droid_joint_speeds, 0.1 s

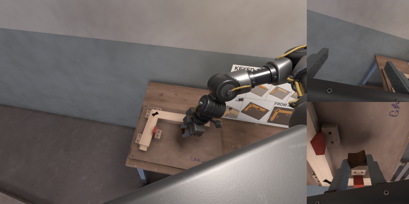R joints 72 57 -108 131 -51 -27 81, 342 -257 114, 9 28 -96, -95 32 0, 33. L joints 0 55 36 127 -63 5 -96, 483 390 427, 77 -59 -25, -59 -80 9, 110. Torso joints 875. Base. Head -20 54. Camera 119 -24 742, 55 -20 -81, -33 -94 0

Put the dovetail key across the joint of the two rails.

[0.14, -0.51, 0.02, -0.20, -0.23, -0.32, 1.61, 1.00, 0.00, 0.00, 0.00, -0.01, 0.00, 0.00, 0.00, 0.00, -0.002, 0.000, 0.000, 0.00, 0.00, 0.00]
